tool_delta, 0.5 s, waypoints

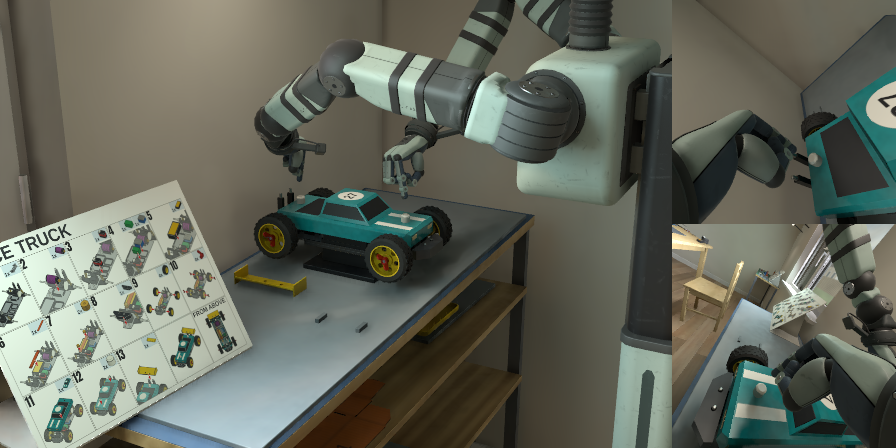R 121 597 1783, -1 92 -40, -79 -25 -55, 0, tips 18 38 68, 14 41 105, 5 37 63, -9 34 55. L -83 597 1893, 4 97 25, -17 25 -95, 0, tips 18 -38 67, 14 -40 105, 5 -36 63, -8 -34 56. Base. Camera 772, 0 35 94, 100 1 0

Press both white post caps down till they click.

R492490524t500500500i501500500m500500500r500500500 L501508525501500500500t501500500i500500500m500500500r500500500 B500500500
